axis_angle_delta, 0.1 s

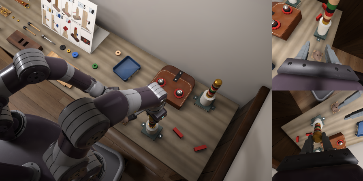R 350 -320 251, 1 -1 -100, 42 91 0, 32. L 362 -178 137, 7 -72 -69, -100 -9 -1, 53. Base. Camera 99 -408 1104, 35 22 -91, 45 -89 -4

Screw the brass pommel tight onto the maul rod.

right position: -0.1 0.1 0.0; rotation: 0.02 0.00 -1.00 26.5; gripper: 2.2
left position: 0.0 0.0 0.0
